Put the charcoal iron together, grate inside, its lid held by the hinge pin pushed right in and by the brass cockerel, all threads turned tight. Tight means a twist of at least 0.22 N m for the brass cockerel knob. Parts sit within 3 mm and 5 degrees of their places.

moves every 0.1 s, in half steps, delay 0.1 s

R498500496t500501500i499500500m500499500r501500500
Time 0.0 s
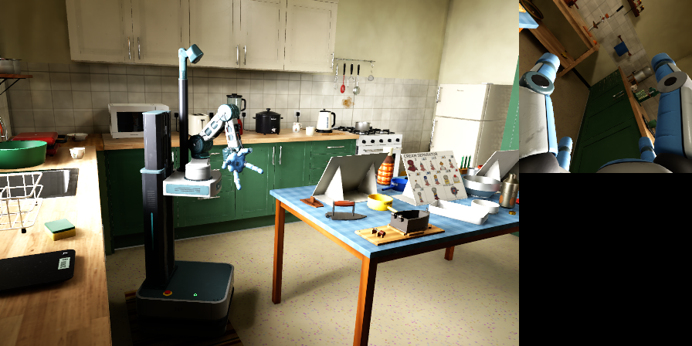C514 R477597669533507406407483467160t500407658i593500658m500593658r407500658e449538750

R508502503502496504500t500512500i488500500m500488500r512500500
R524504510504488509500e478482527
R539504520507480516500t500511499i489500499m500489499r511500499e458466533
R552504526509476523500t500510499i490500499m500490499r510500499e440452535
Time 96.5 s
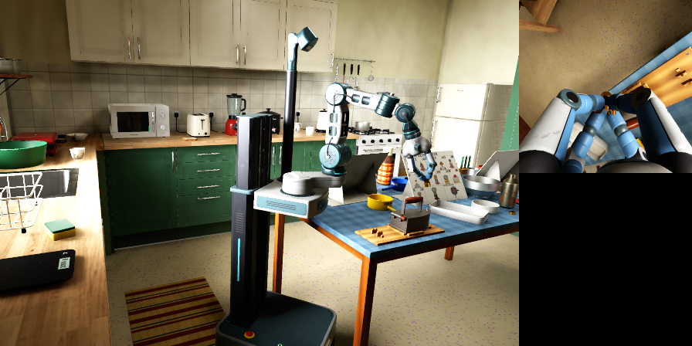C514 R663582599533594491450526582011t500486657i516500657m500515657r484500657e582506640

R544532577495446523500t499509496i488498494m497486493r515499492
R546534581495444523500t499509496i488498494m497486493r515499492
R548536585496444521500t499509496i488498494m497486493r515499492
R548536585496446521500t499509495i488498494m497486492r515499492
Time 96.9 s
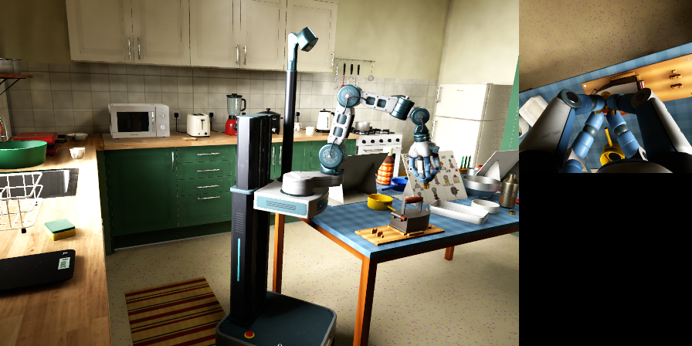C514 R672590617518598498417516553011t500485657i516500657m500515657r484500657e595509639

R545534583497452517500t499509495i488498494m497486492r515498492
R543532574499460513500t499509495i488498494m497486492r515498492e571526512
R540534568500466512500t499509496i488498494m497486493r515498492e571526500
R538544567501468510500t499509496i488498494m497486493r515498492e572532498
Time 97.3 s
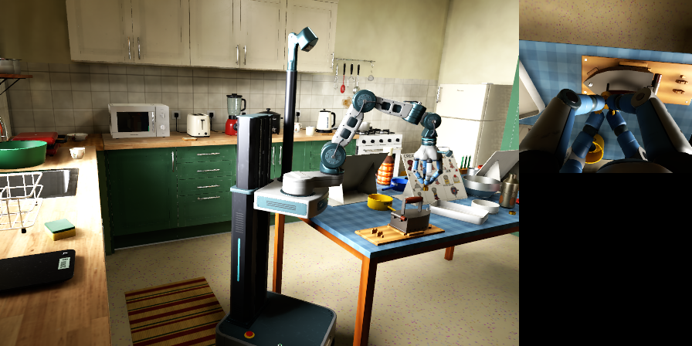C514 R682597635505600500402505521011t500485657i516500657m500515657r484500657e610514639

R530550557500476507500t499509496i488498494m497486493r515498492e562536506
R516550534501488503500t499509495i488498494m497486492r515498492e545528512
R504540512t499509495i488498494m497486492r515498492
R498520499t499509495i488498494m497486492r515498492
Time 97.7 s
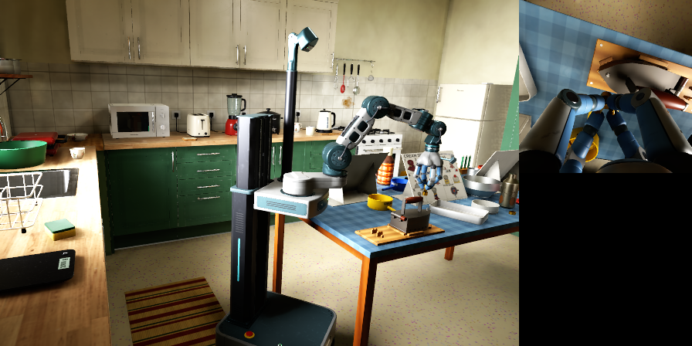C514 R688607645499600500400499507011t500486657i516500657m500515657r484500657e618519639

Rt499509496i488498494m497486493r515498492
Rt499509496i488498494m497486493r515498492
Rt499509496i488498494m497486493r515498492
Rt499509495i488498494m497486492r515498492
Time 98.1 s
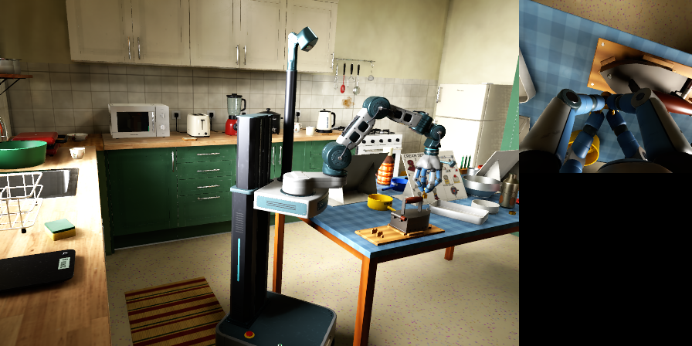C514 R688608645500600500400500507011t500485657i516500657m500515657r484500657e618519639

Rt499509495i488498494m497486492r515498492
R495502497t499509495i488498494m497486492r515498492
Rt499509496i488498494m497486493r515498492
Rt499509496i488498494m497486493r515498492
R499500497t499509496i488498494m497486493r515498492
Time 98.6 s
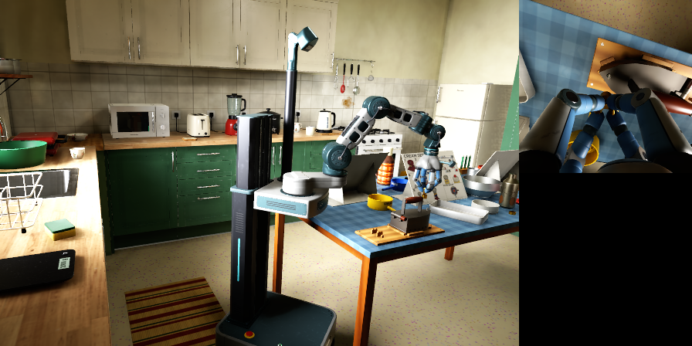C514 R687609645500600500400500507011t500485657i516500657m500515657r484500657e618518639

Rt499509495i488498494m497486492r515498492
R498502496t499509495i488498494m497486492r515498492
R502512485t499509495i488498494m497486492r515498492
R509522475t499509496i488498494m497486493r515498492e525518490
R511532471t499509496i488498494m497486493r515498492e530522483
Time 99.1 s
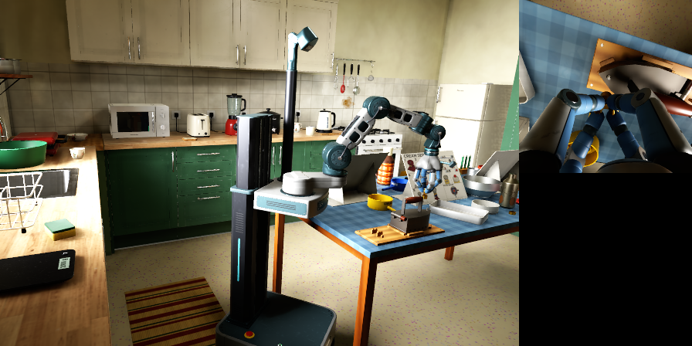C514 R688610643500600500400500507011t500485657i516500657m500515657r484500657e620520637

R509534475500500500500t499509496i488498494m497486493r515498492e529522488
R504532486t499509495i488498494m497486492r515498492
R499528494t499509495i488498494m497486492r515498492
R497522498t499509495i488498494m497486492r515498492
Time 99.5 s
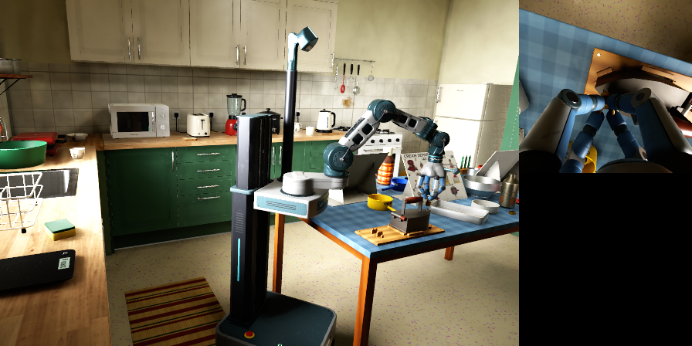C514 R690617639500600500400500507011t500486657i516500657m500515657r484500657e623522634

R497516498t499509496i488498494m497486493r515498492
Rt499509496i488498494m497486493r515498492
Rt499509496i488498494m497486493r515498492
Rt499509495i488498494m497486492r515498492
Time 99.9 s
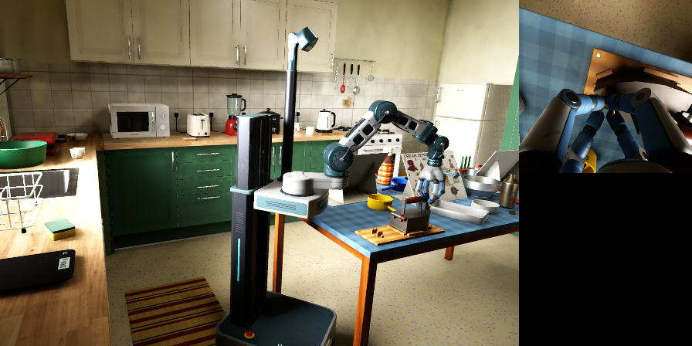C514 R690620639500600500400500507011t500485657i516500657m500515657r484500657e624523634

Rt499509495i488498494m497486492r515498492
R498502499t499509495i488498494m497486492r515498492
R498504499t499509496i488498494m497486493r515498492
R499506497t499509496i488498494m497486493r515498492
R499506497t499509496i488498494m497486493r515498492
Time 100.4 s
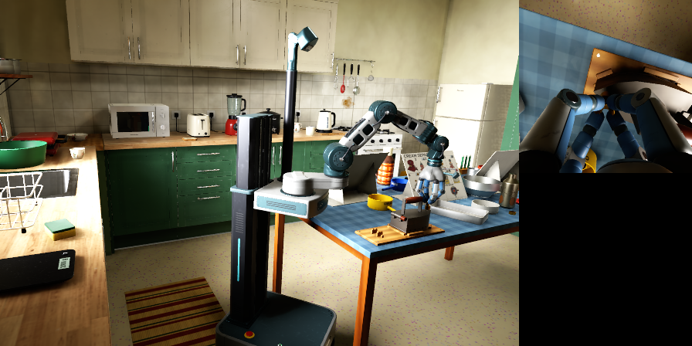C514 R690620639500600500400500507011t500485657i516500657m500515657r484500657e624523634

R498504499t499509495i488498494m497486492r515498492
R498502499497506505500t499509495i488498494m497486492r515498492
R499502497494512513500t499509496i488498494m497486493r515498492
R501500498492520516500t499508496i488498494m497486493r514498493
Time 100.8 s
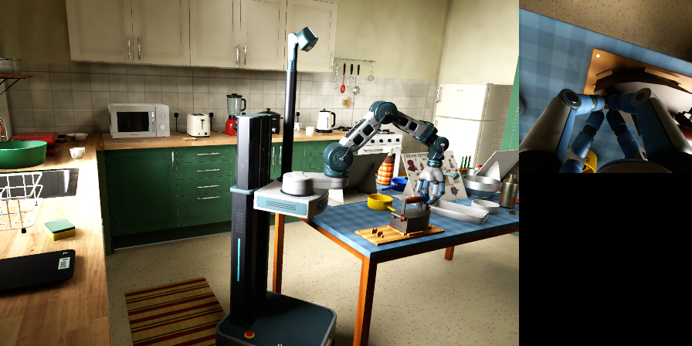C514 R690621639497600499401497510011t500486657i516500657m500515657r484500657e626525635

R501500498490530515500t499508496i488498494m497486492r514498493
R499502497489552510500t499508496i488498494m497486492r514498493
R498502496489574502500t499508496i488498494m497486492r514498493
R497502498488588497500t499508496i488498494m497486492r514498493
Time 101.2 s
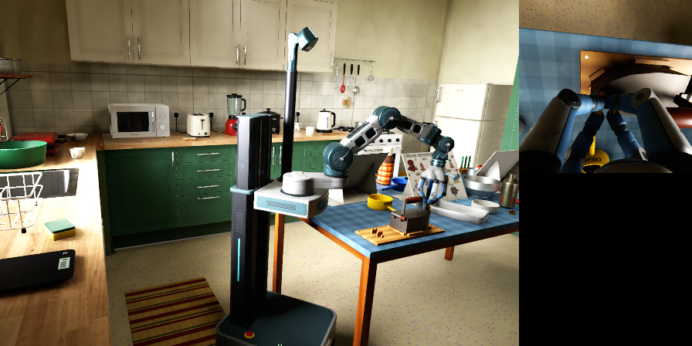C514 R690621639487599495409490540010t500486657i516500657m500515657r484500656e630529638

R497502498486598496500t499508496i488498493m497486492r514498493
R497502498486604496500t499508496i488498493m497486492r513498493
R497502498486604496500t499508496i488498493m497486492r513498493
R497500498484604495500t499508496i488498494m497486493r513498494
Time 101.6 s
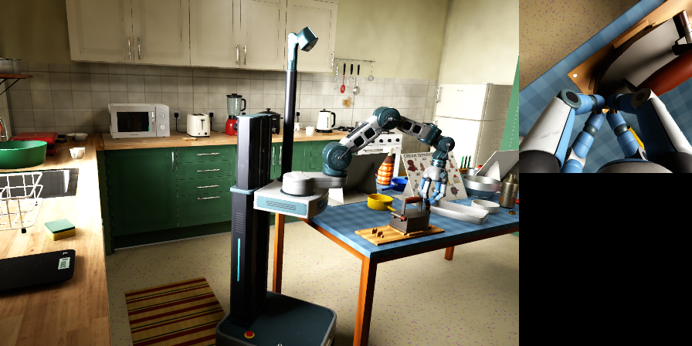C514 R690621639487599495460499592010t500485657i516500657m500515657r484500656e630530640

R498500499484604495500t499509496i488498494m497487493r513498494e506518532
R498500499486604496500t499509496i488498494m497487493r513498494
R498500499487604494500i488498493m497487493r513498493
R498502499485604493500t499509495i488498493m497487493r514498492
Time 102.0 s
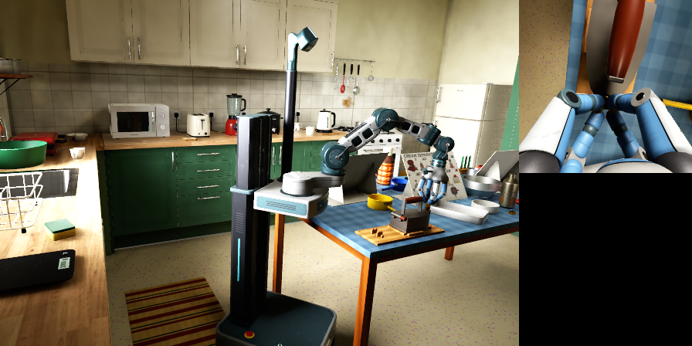C514 R690621639487599495536510593011t500485657i516500657m500514656r484500657e630531643

R498500499484604495500t499509495i488498494m497487494r514498493
R498500499484604495500t499509495i488498494m497488494r514498492
R498500499485604493500t499509495i488498494m497488494r514498492e501520532
R500500500485604493500t499510495i488498494m497488494r514498492
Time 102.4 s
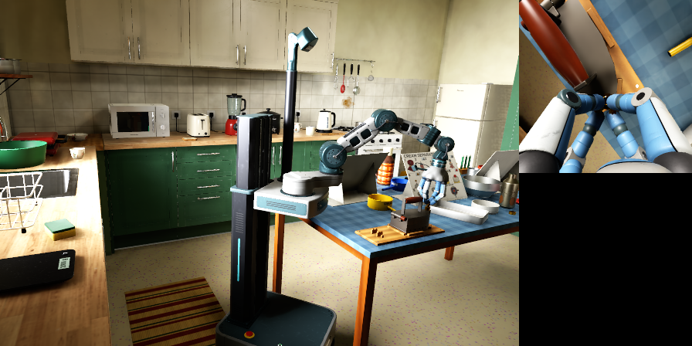C514 R690621639487599495591514539010t500485657i516500656m500514656r484500657e629533646

R500502500484604495500t499510495i488498494m497488494r514498493
R501502498484604495500t499510495i489498495m497488494r514498493
R501500498484604495500t499510495i489498495m497488494r514498493
R501500498485604493500t499510495i489498495m497488494r514498492
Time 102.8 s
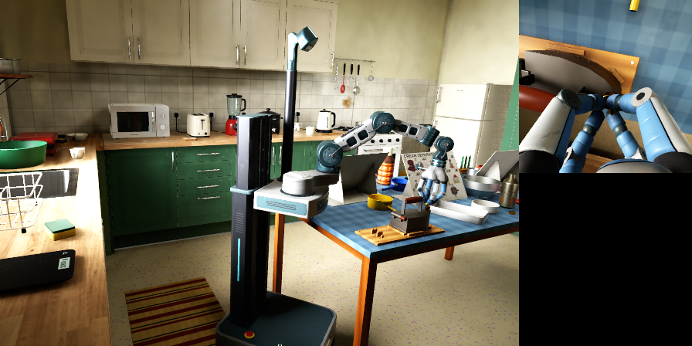C514 R690621639487599495592510463010t500485657i516500656m500514656r484500657e629536649

R501502498485604493500t499510495i489498495m497488494r514498492
R501502498484606495500t499510495i489498495m497488494r514498492e506532525
R501502498484606495500t499510495i489498495m497488494r514498493
R501500498485604493500i489498495m497488493r514498492
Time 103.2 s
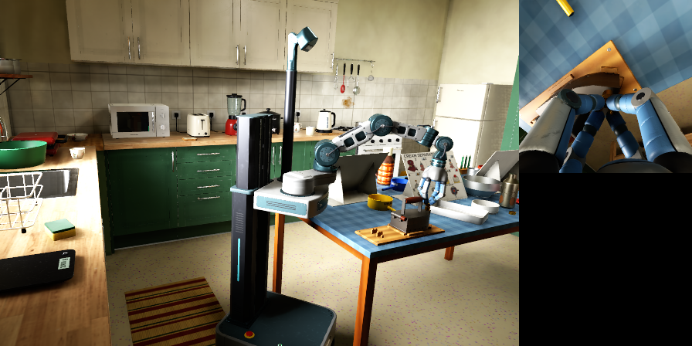C514 R690621639486599495538500408011t500485657i515500656m500515657r484500657e628541652

R499500497485604493500t499509495i490498495m497487493r514498492
R500502496485604493500t499509495i490498495m497487493r514498492
R500502496485604493500t499509495i489498495m497487493r514498492
R500500496485604493500t499509496i490498495m497487493r514498493
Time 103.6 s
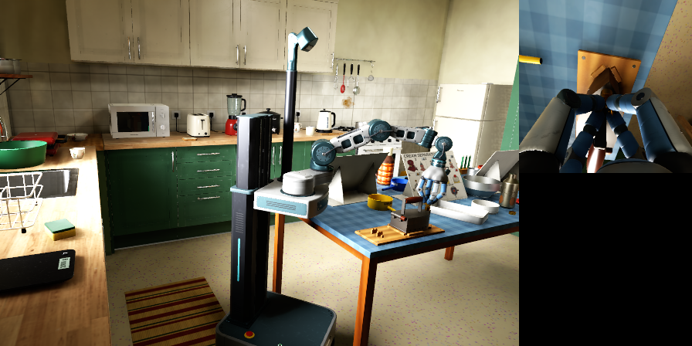C514 R690621640487599495463490408011t500485657i515500656m500515657r484500657e629547655

R500500496484606495500t499509496i489498495m497487493r514498493
R499502497484606495500t499509496i489498495m497486493r514498493
R498502496485602493500t499507497i491498496m498489495r511498495
R498502496487586494500t500503499i497499498m499496498r504499498
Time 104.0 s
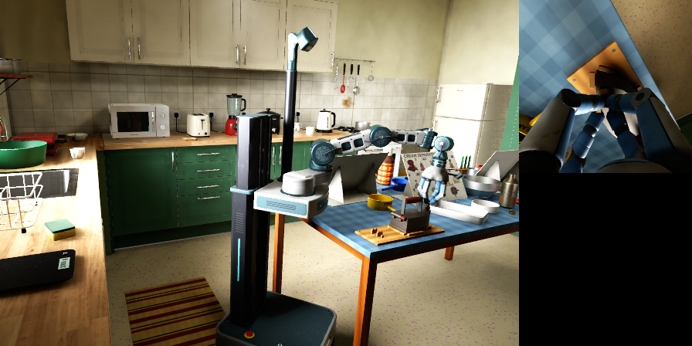C514 R690621640487599496408486462011t500486657i516500657m500515657r484500657e631553657

R498502496489566498500t500499500i501500500m500501500r499500500
R498502496493536500500t500497500i503500500m500503500r497500500
R498504496496512500500t500496500i504500500m500504500r496500500
Rm500503499
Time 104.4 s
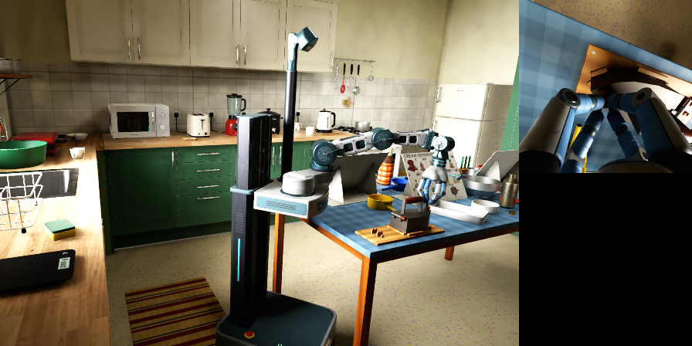C514 R690620639487599495401487503016t500483657i518500657m500518658r481500657e633554657

hold
Ri500500499
hold
hold
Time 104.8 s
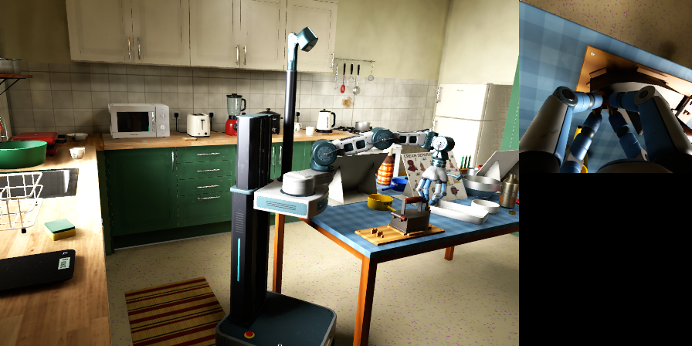C514 R690621639487599494401487503021t500481657i520500656m500520657r479500657e633554657

R497502501
hold
Rr501500499
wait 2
R498490499
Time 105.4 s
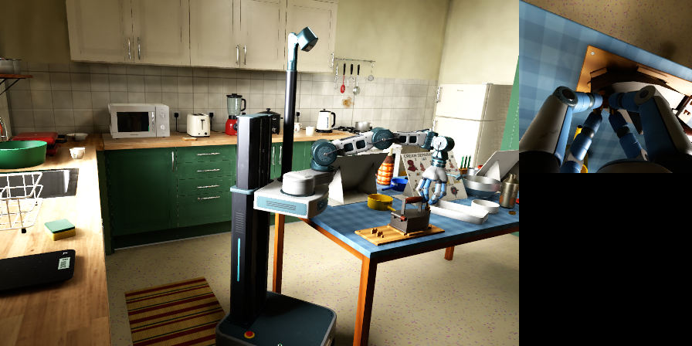C514 R690621639487599494401487502021t500481657i519500656m500520657r480500656e633554657

R498478499500498500500
R498474499502488501500
R500476500504472500500t500499500i500500501r500500501
R500486500510442504500i501500501
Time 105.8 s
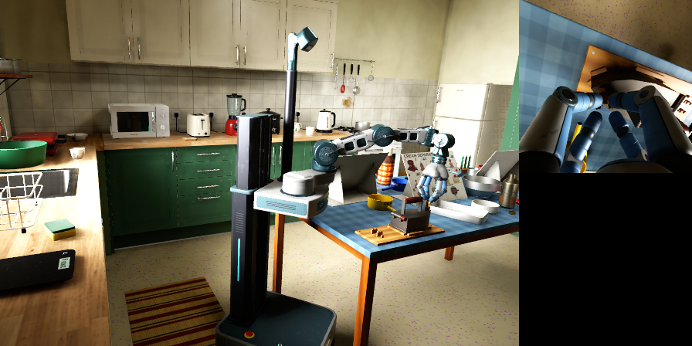C514 R691616640487599494401487496021t500481657i519500656m500520657r480500656e633548656

R497496501513414506500t500498500m500501501r499500501
R497502498513400506500
R497502498514398504500i501500500
R496502500514398504500i501500501
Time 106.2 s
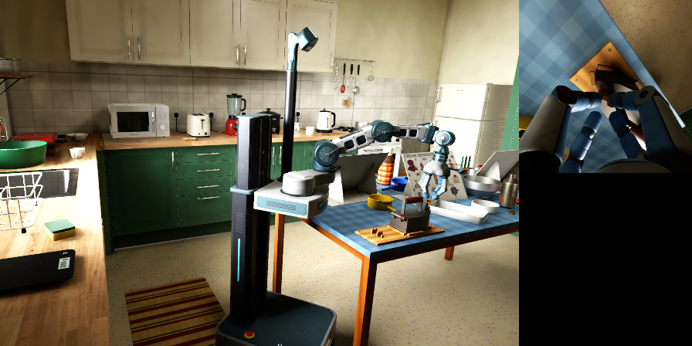C514 R691615640487599494424486436024t500479657i520500657m500521658r479500657e630544655

R497502498514398504500
R498500496516398505500
R497502498515398507500
R497502498513398506500
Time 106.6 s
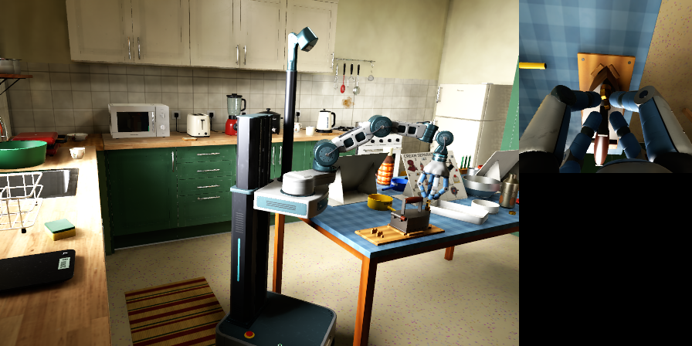C514 R691615640487599494491493401024t500479657i521500658m500522658r479500657e629537651

R498500499514398504500
R498500499516398505500
R498502496515398507500
R498502496515398507500
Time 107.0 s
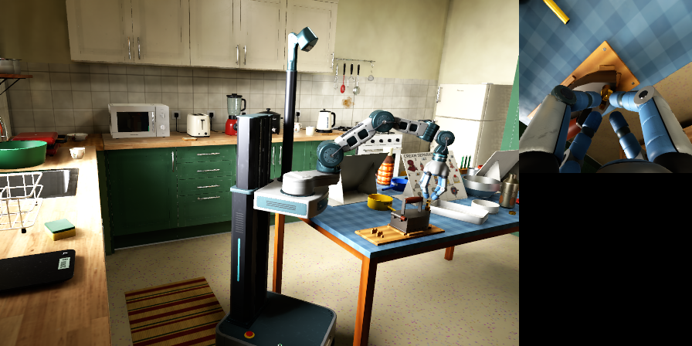C514 R691615640487599494563504422024t500479657i521500658m500522658r479500657e629532647

R497502498514398504500
R497500498514398504500
R497500498513398506500e509504501
R498502499515398507500
